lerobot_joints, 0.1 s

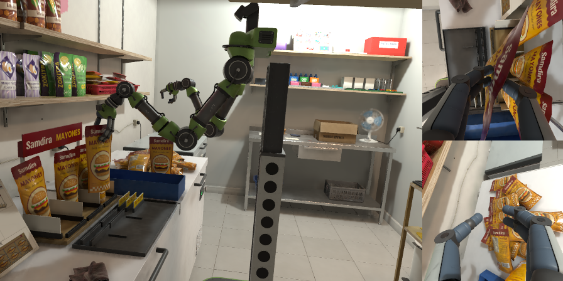R joints 29 20 127 12 -69 132, 589 -524 1354, 49 -60 -63, -87 -26 -43, 34, tips 0 -26 146, 12 25 146, -12 25 146. L joints 8 27 105 -5 -88 153, 645 364 1217, 5 37 -93, 99 -16 -1, 0, tips 0 6 144, 12 -6 148, -12 -7 148. Torso joints 798. Base. Camera 11 1724 1477, 11 -98 -17, -99 -12 6
{"right_j1.pos": 29.3, "right_j2.pos": 19.8, "right_j3.pos": 126.9, "right_j4.pos": 12.1, "right_j5.pos": -69.3, "right_j6.pos": 131.7, "right_grip.pos": 27, "right_thumb_x.pos": 0.0, "right_thumb_y.pos": -26.3, "right_thumb_z.pos": 145.7, "right_index_x.pos": 11.5, "right_index_y.pos": 25.1, "right_index_z.pos": 146.2, "right_middle_x.pos": -11.5, "right_middle_y.pos": 25.4, "right_middle_z.pos": 146.4, "left_j1.pos": 8.4, "left_j2.pos": 27.4, "left_j3.pos": 105.0, "left_j4.pos": -4.7, "left_j5.pos": -88.3, "left_j6.pos": 152.8, "left_grip.pos": 0, "left_thumb_x.pos": 0.0, "left_thumb_y.pos": 5.9, "left_thumb_z.pos": 144.5, "left_index_x.pos": 11.5, "left_index_y.pos": -6.5, "left_index_z.pos": 148.4, "left_middle_x.pos": -11.5, "left_middle_y.pos": -6.8, "left_middle_z.pos": 148.4, "t1.pos": 798.3, "forward.pos": 0.0, "left.pos": 0.0, "turn_left.pos": 0.0}

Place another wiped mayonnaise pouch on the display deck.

{"right_j1.pos": 29.4, "right_j2.pos": 19.7, "right_j3.pos": 127.1, "right_j4.pos": 12.2, "right_j5.pos": -69.3, "right_j6.pos": 131.7, "right_grip.pos": 27, "right_thumb_x.pos": 0.0, "right_thumb_y.pos": -27.1, "right_thumb_z.pos": 145.0, "right_index_x.pos": 11.5, "right_index_y.pos": 24.9, "right_index_z.pos": 146.2, "right_middle_x.pos": -11.5, "right_middle_y.pos": 25.8, "right_middle_z.pos": 146.3, "left_j1.pos": 8.4, "left_j2.pos": 32.1, "left_j3.pos": 93.9, "left_j4.pos": -6.4, "left_j5.pos": -81.4, "left_j6.pos": 155.4, "left_grip.pos": 0, "left_thumb_x.pos": 0.0, "left_thumb_y.pos": -13.8, "left_thumb_z.pos": 133.6, "left_index_x.pos": 11.5, "left_index_y.pos": 12.3, "left_index_z.pos": 138.6, "left_middle_x.pos": -11.5, "left_middle_y.pos": 12.1, "left_middle_z.pos": 138.1, "t1.pos": 798.6, "forward.pos": 0.0, "left.pos": -0.1, "turn_left.pos": 0.0}
